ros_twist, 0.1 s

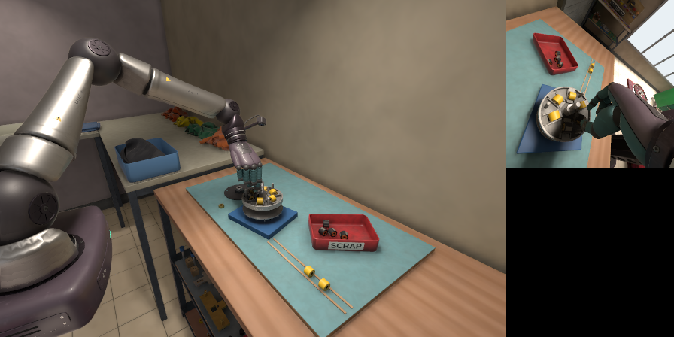R 536 181 138, 1 0 -100, 8 -100 0, 12, tips 15 28 124, 15 66 126, 6 43 74, -10 41 66, -22 39 59. Base. Camera 273 -457 502, 35 84 -41, 92 -40 -3

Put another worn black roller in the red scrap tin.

twist: {linear: {x: -0.004, y: -0.005, z: -0.016}, angular: {x: -0.07, y: -0.02, z: -0.30}}
gripper: {position: 0.012}
thumb: {thumb_x: 0.000, thumb_y: 0.000, thumb_z: 0.000}
index: {index_x: 0.000, index_y: 0.000, index_z: 0.000}
middle: {middle_x: 0.000, middle_y: 0.000, middle_z: 0.000}
ring: {ring_x: 0.000, ring_y: 0.000, ring_z: 0.000}
little: {little_x: 0.000, little_y: 0.000, little_z: 0.000}
cmd_vel: {linear: {x: 0.000, y: 0.000}, angular: {z: 0.00}}
